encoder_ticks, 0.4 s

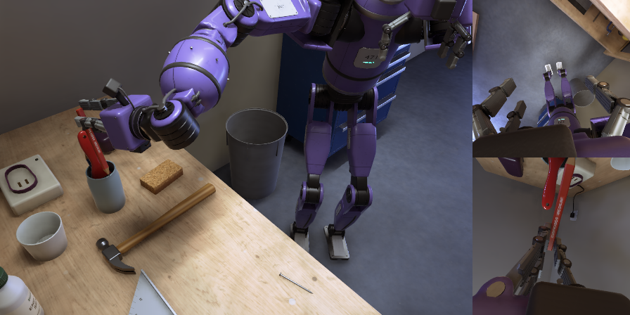R joints 121 71 -122 46 59 -101 -67, 587 -714 294, -41 -87 -28, 90 -44 6, 14. L joints 142 57 -72 110 -55 98 -91, 413 -11 369, 0 0 -100, 0 -100 0, 128. Torso joints 439. Camera 1200 -358 739, -75 -5 -66, -7 100 0
3424,2857,656,2573,2715,903,1286,14,3665,2701,1228,3304,1423,3161,1009,128,439

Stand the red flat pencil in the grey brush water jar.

3430,2915,627,2634,2641,976,1221,10,3665,2701,1228,3304,1422,3162,1008,128,439
